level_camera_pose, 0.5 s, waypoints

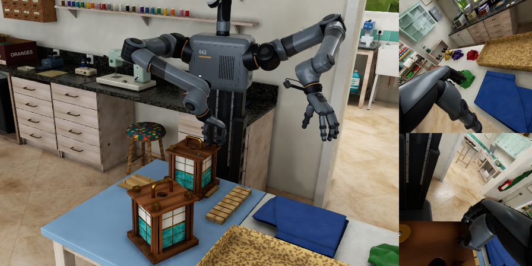R 79 625 1461, -3 100 -2, 91 3 41, 30, tips 17 24 124, 26 70 125, 6 70 125, -13 40 66. L 430 484 1266, 0 100 1, -43 -1 90, 96, tips 17 13 122, 29 -106 123, 6 -107 125, -18 -107 121. Base. Camera 824, 1 37 93, 100 -3 0
R520656615497600498591503541030t500500500i500500500m500500500r500500500 L608621566500600501457499590096t500500500i500500500m500500500r500500500 B500500500

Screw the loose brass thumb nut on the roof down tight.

R520656615500600496506504600029m500499500
